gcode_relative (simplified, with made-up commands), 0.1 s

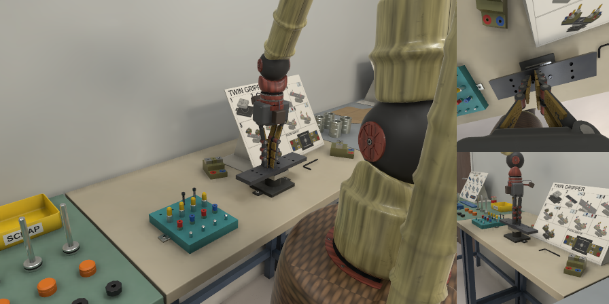R 433 -316 92, 1 0 -100, -40 -92 0, 8. Camera -35 507 504, 55 -74 -38, -80 -60 1

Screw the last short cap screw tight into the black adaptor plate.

G91 G1 X0.0 Y-0.1 Z0.0 A0.0 B0.0 C0.0 S23.3
